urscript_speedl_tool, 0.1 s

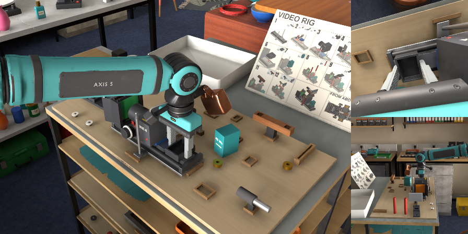R 5 607 733, 0 100 1, -71 -1 71, 49. Base. Camera 665, -1 57 82, 100 1 0

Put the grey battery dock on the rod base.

speedl(in_tool([-0.004, 0.002, 0.000, 0.02, 0.00, 0.00]), a=5)
rq_move(106)
set_base([0.000, 0.000, 0.00])
